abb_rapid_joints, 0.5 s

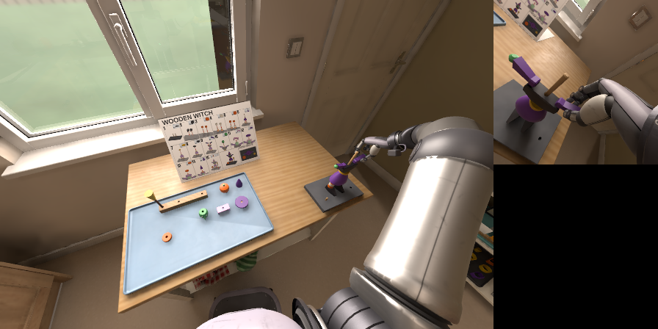R joints 129 35 -38 59 55 -61 -85, 507 -500 200, -3 12 -99, 98 22 0, 10, tips 12 27 105, 21 49 106, 5 51 106, -8 36 47. Torso joints 768. Base. Head -7 49. Camera 129 -13 658, 66 -8 -75, -13 -99 0
MoveAbsJ [129.0,35.1,-37.6,58.7,54.6,-60.8,-85.3], vmax, fine, tool0;
g_MoveTo 10.4;
Set_thumb [11.7,26.9,104.5];
Set_index [20.5,49.2,106.0];
Set_middle [5.5,50.6,106.0];
Set_ring [-8.1,35.7,47.2];
Set_torso [767.7];
Set_base [0.0,0.0,0.0];
Set_head [-7.4,48.6];

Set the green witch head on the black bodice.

MoveAbsJ [130.9,34.4,-39.2,56.9,53.3,-63.4,-82.6], vmax, fine, tool0;
g_MoveTo 45.2;
Set_thumb [12.6,9.0,104.5];
Set_index [20.3,69.5,105.4];
Set_middle [5.5,69.3,105.5];
Set_ring [-8.1,34.6,51.4];
Set_base [0.1,-0.1,0.0];
